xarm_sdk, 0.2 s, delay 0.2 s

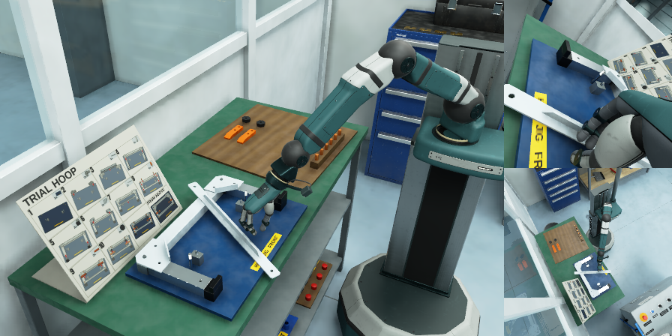R 595 -422 883, 0 0 -100, 77 -64 0, 12, tips 15 33 124, 21 60 126, 4 61 125. Base. Camera 1498 12 1746, -75 -38 -55, -45 89 1
arm.set_servo_cartesian([595.5, -422.5, 882.8, 179.8, 0.0, 50.5])
arm.set_gripper_position(110)
arm.move_thumb(15.1, 32.8, 124.4)
arm.move_index(21.3, 60.0, 125.5)
arm.move_middle(4.2, 60.7, 125.3)
base.move(0.0, 0.0, 0.0)

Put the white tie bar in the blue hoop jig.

arm.set_servo_cartesian([595.6, -422.5, 897.8, 179.9, 0.1, 50.5])
arm.set_gripper_position(107)
arm.move_thumb(15.0, 32.3, 124.0)
arm.move_index(21.3, 60.2, 125.6)
arm.move_middle(4.2, 60.3, 125.6)
base.move(-0.2, 0.0, 0.0)
